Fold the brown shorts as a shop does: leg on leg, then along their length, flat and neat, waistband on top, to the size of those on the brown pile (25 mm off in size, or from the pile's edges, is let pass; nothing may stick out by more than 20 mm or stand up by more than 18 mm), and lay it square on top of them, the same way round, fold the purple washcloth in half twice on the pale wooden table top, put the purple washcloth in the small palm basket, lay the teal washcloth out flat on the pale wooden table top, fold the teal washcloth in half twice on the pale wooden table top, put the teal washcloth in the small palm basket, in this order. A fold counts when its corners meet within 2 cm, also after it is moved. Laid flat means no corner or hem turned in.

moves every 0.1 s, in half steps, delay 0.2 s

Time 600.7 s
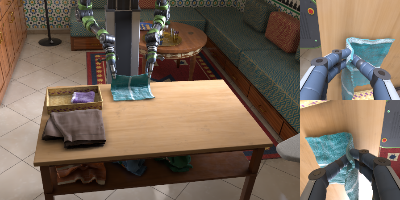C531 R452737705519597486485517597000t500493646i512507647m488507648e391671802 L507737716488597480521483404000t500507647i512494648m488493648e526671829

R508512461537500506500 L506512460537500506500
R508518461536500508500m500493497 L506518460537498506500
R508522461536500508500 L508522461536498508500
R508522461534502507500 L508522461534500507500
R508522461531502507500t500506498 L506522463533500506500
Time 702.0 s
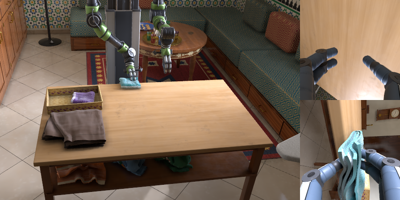C531 R481759732518520404504402480010t500489642i512517645m488516645e413669774 L534725709509587451484550585047t500533646i512469647m488468647e517669806

R499494502t500498502i500499500m500499500
Rt500498501
Rt500498501m500500501
hold
Rt500499501i500500501
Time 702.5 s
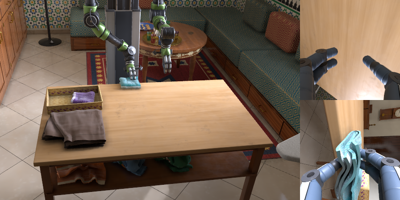C531 R481757732518524405505403477014t500486644i512517646m488516646e409669773 L534725709509587451484550585047t500533646i512469647m488468647e517669806

hold
R502502501501500498500t500501500i500499500m500499499
R502498501504500501500t500504499i500497499m500497499
R499494502507500500500i500496499
R499490502m500497499
R499490502i500497499
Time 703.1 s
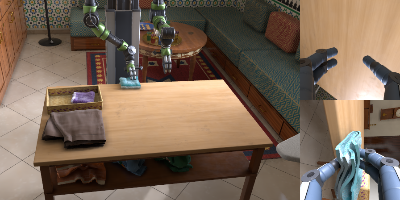C531 R481756732518525405505403475014t500486645i512517647m488516646e408669773 L534725709509587451484550585047t500533646i512469647m488468647e517669806

R500492500t500503499i500497499m500497499
hold
R500500500
hold
hold
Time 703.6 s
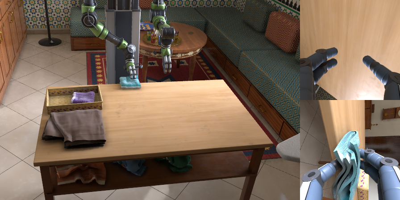C531 R481754732518527405505404473011t500487644i512515646m488515646e405669773 L534725709509587451484550585047t500533646i512469647m488468647e517669806

R499502502
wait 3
R500492500503500502500
R500480497508500503500
R501468496510500502500
R502462494512500501500
R501458491513500502500
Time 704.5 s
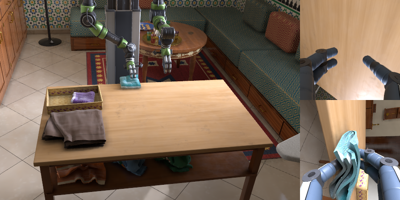C531 R481752732518530406506405471011t500487644i512515646m488515646e403669773 L534725709509587451484550585047t500533646i512469647m488468647e517669806

R504454488515500503500
R503452482515500503500
R503450478518502503500
R504448473518502503500
R503446471518500503500
